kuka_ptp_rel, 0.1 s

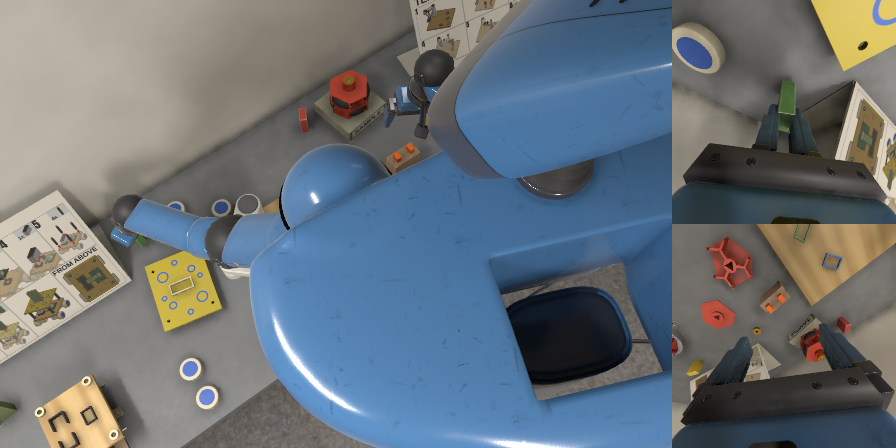R joints -26 15 108 0 -110 31, 498 -13 265, 20 10 -97, 9 99 12, 94. L joints 51 35 36 0 -48 1, 467 695 65, 24 31 -92, -78 62 0, 19. Torso joints 819. Base. Camera -225 252 1400, 41 -4 -91, -21 -98 -5

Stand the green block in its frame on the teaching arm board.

R: PTP_REL {A1 0.02, A2 0.04, A3 -0.09, A4 0.01, A5 0.03, A6 -0.02}
L: PTP_REL {A1 -1.65, A2 -1.20, A3 3.69, A4 -0.45, A5 -3.06, A6 0.28}
L: GRIP(0.0)
